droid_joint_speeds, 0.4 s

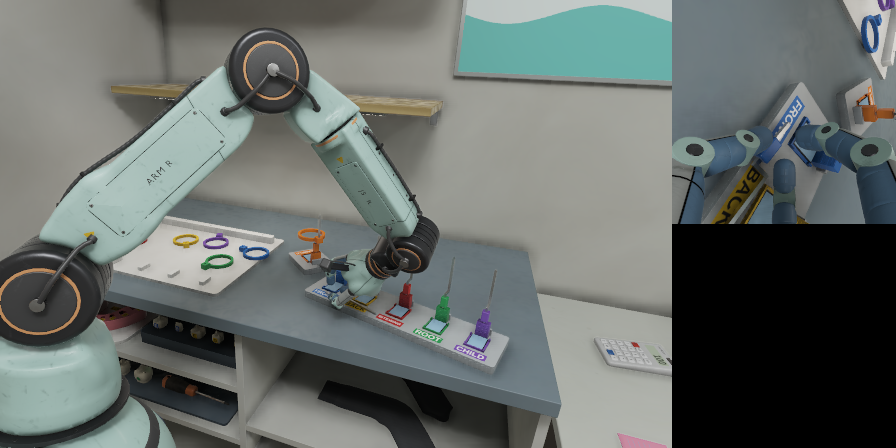R joints 53 35 103 55 72 -94, 376 -245 50, 39 63 -68, 89 -8 44, 22, tips 0 -19 146, 17 9 146, -16 10 147. Torso joints 236. Base. Camera -365 -470 487, 89 28 -35, 31 -95 4

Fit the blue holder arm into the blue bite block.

[0.03, 0.09, -0.05, 0.06, 0.12, -0.06, 0.84, 0.000, 0.000, 0.000, 0.000, 0.000, 0.000, 0.000, 0.000, 0.000, 0.000, 0.000, 0.000, 0.000]
